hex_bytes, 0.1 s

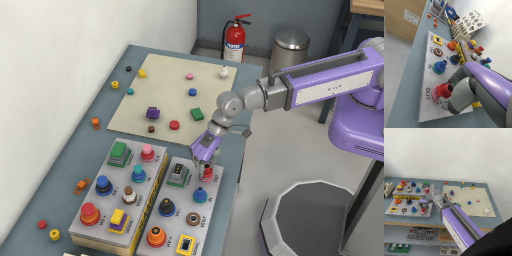R 52 1025 795, 0 100 -1, -70 -1 -71, 13, tips 15 22 122, 16 68 123, 7 32 70, -8 29 64, -17 31 56. Base. Camera 1086, 1 72 69, 100 -1 0

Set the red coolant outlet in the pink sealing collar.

7FE7FE809800800800FFA800800800800800800800800800800800800800800800800800800
